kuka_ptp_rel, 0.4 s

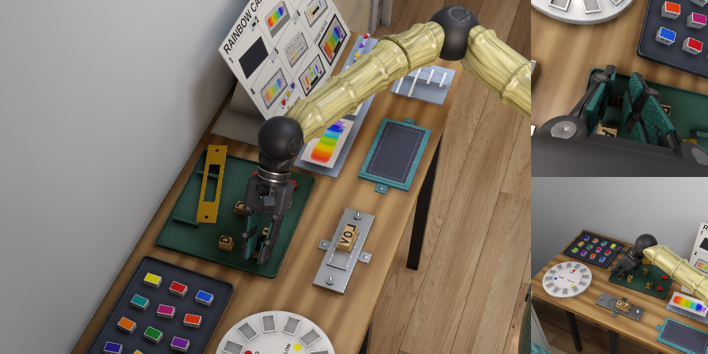R joints 95 25 91 100 109 61 -27, 693 176 44, -8 55 -83, 99 15 1, 21. Torso joints 474. Camera 130 1000 1472, 35 -53 -77, -86 -51 -3

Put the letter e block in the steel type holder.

PTP_REL {A1 2.28, A2 1.35, A3 1.13, A4 2.38, A5 1.63, A6 1.17, A7 1.79}
GRIP(13.2)
